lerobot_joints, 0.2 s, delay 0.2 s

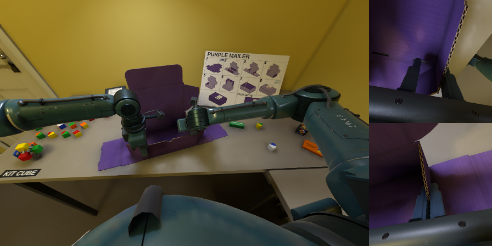R joints 83 39 -101 116 39 -75 87, 506 -123 32, 63 -1 -78, 1 -100 2, 3. L joints 92 28 -99 107 90 -82 -7, 410 72 47, -1 0 -100, -100 -8 1, 32. Torso joints 291. Base. Head -13 43. Camera 109 -18 444, 71 -16 -69, -22 -98 0
{"right_j1.pos": 83.3, "right_j2.pos": 38.6, "right_j3.pos": -100.6, "right_j4.pos": 116.3, "right_j5.pos": 38.8, "right_j6.pos": -75.4, "right_j7.pos": 87.2, "right_grip.pos": 2, "left_j1.pos": 92.4, "left_j2.pos": 28.4, "left_j3.pos": -98.5, "left_j4.pos": 106.8, "left_j5.pos": 90.4, "left_j6.pos": -82.3, "left_j7.pos": -7.1, "left_grip.pos": 29, "t1.pos": 291.1, "forward.pos": 0.0, "left.pos": 0.0, "turn_left.pos": 0.0, "pan.pos": -12.6, "tilt.pos": 43.5}

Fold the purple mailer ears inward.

{"right_j1.pos": 82.5, "right_j2.pos": 38.9, "right_j3.pos": -101.3, "right_j4.pos": 116.2, "right_j5.pos": 37.6, "right_j6.pos": -73.9, "right_j7.pos": 86.9, "right_grip.pos": 0, "left_j1.pos": 92.4, "left_j2.pos": 29.4, "left_j3.pos": -98.5, "left_j4.pos": 104.9, "left_j5.pos": 90.2, "left_j6.pos": -82.4, "left_j7.pos": -13.7, "left_grip.pos": 29, "t1.pos": 290.7, "forward.pos": 0.0, "left.pos": -0.1, "turn_left.pos": 0.0, "pan.pos": -12.6, "tilt.pos": 43.5}
